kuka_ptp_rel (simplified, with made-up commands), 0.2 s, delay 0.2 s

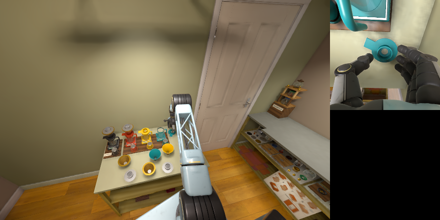R joints 24 65 -1 69 1 45 -10, 814 -344 69, 0 1 -100, 96 -27 0, 63, tips 0 -44 176, 30 41 178, 0 42 178, -30 42 178. Torso joints 631. Base. Camera 18 163 999, 73 -38 -58, -46 -89 0

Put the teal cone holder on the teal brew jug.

PTP_REL {A1 -0.23, A2 0.86, A3 -0.40, A4 -0.05, A5 0.57, A6 -0.75, A7 1.60}
GRIP(63.0)
